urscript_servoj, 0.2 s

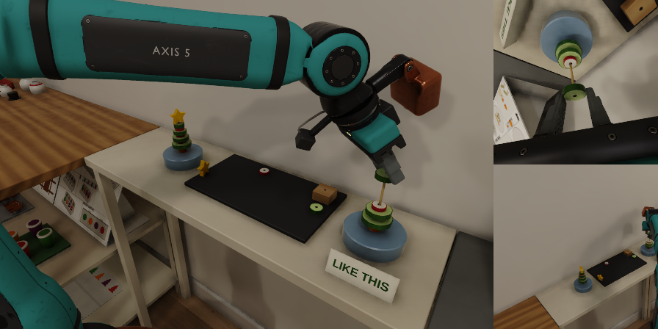R joints 50 -15 113 1 47 -1, 430 -432 157, 37 -43 -82, 76 65 0, 32. Camera -76 -454 429, 76 43 -49, 48 -87 -3
servoj([0.8677, -0.2601, 1.9742, 0.0139, 0.8237, -0.0146])
rq_move(180)

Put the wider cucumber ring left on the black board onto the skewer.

servoj([0.8672, -0.2579, 2.0002, 0.0141, 0.7955, -0.0144])
rq_move(203)
